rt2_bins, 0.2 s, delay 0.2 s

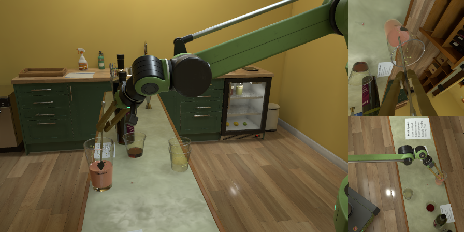R 786 558 192, 71 -2 -70, 27 93 25, 4. Camera 160 1094 515, 53 -78 -34, -82 -57 1

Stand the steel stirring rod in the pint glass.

0 127 128 126 128 128 128 191
